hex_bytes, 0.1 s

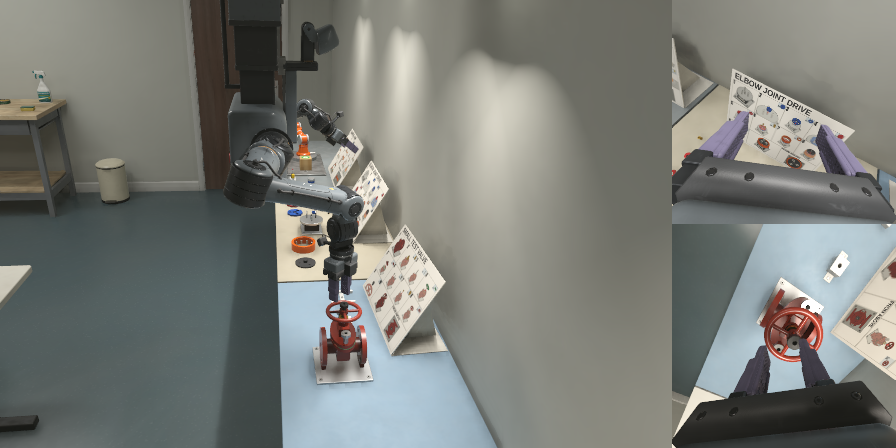R 34 790 1242, 0 100 0, 65 0 76, 42. L 82 647 2260, 69 64 34, 45 0 -89, 94. Base. Camera 1856, 1 42 91, 100 -3 0

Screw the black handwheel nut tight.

8566FF799800800800414800800800800800800000800800800
